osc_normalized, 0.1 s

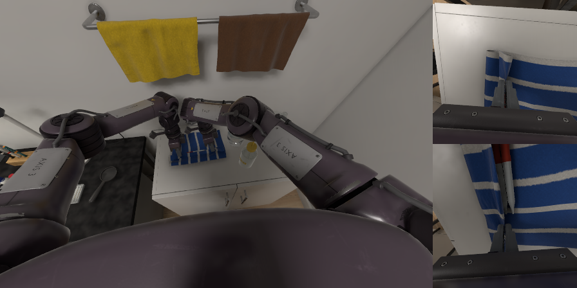R 515 -32 387, -26 -18 -95, 97 0 -26, 2. L 505 141 387, -26 0 -97, 96 7 -26, 2. Base. Camera 127 -7 1041, 53 -6 -84, -11 -99 0

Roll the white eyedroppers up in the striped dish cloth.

[0.003, -0.002, -0.002, 0.000, -0.006, 0.000, 0.69, 0.005, 0.001, 0.000, 0.004, -0.008, 0.000, 0.79, 0.000, 0.000, 0.000]
